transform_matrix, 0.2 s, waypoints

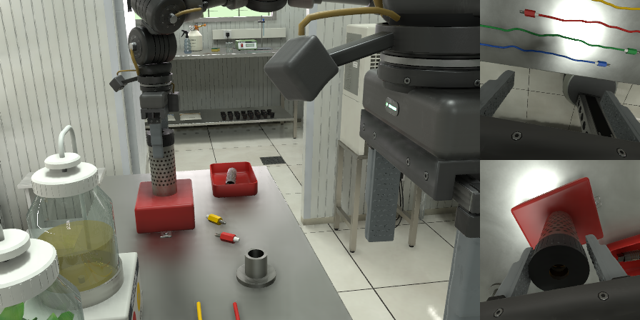R 670 -257 1043, 0 0 -100, -7 -100 0, 64. L 435 414 1160, 0 0 -100, 0 -100 0, 110. Base. Camera 559 657 1323, -6 -94 -33, -100 7 -2
right matrix: 0.997 -0.074 -0.003 0.670 -0.074 -0.997 -0.001 -0.257 -0.003 0.001 -1.000 1.043; gripper: 0.064
left matrix: 1.000 0.001 0.000 0.435 0.001 -1.000 0.000 0.414 0.000 0.000 -1.000 1.160; gripper: 0.110
base: 0.000 0.000 0.000

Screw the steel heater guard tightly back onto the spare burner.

right matrix: 0.997 -0.081 -0.004 0.671 -0.081 -0.997 0.000 -0.257 -0.004 0.000 -1.000 1.045; gripper: 0.080
left matrix: 1.000 0.000 0.000 0.435 0.000 -1.000 0.000 0.414 0.000 0.000 -1.000 1.160
